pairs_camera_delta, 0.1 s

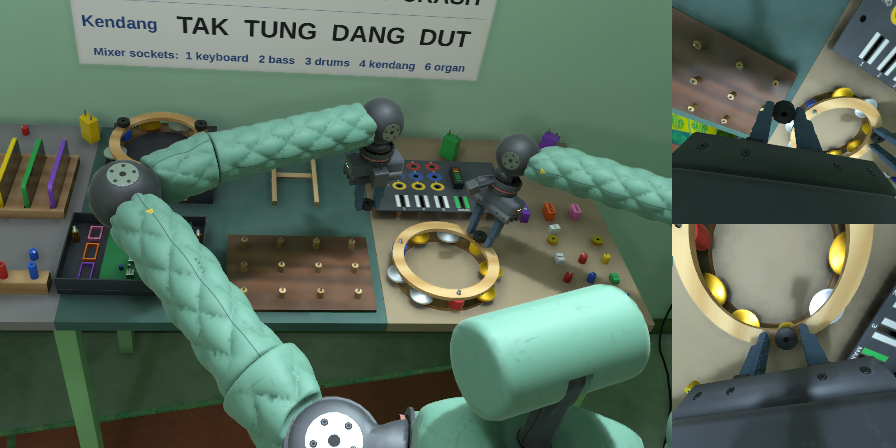R 318 24 1683, -26 80 55, -62 -57 54, 42. L 66 -45 1600, -10 73 67, 95 -14 29, 29. Base. Camera 1166, 10 -74 -67

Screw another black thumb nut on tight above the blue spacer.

R: position x=+0 y=+0 z=+0 | L: position x=+51 y=+7 z=-1 rotation rx=+0.2 ry=-1.1 rz=-1.7 grip=-10 | base forward=+0 left=+0 turn_left=+0.0
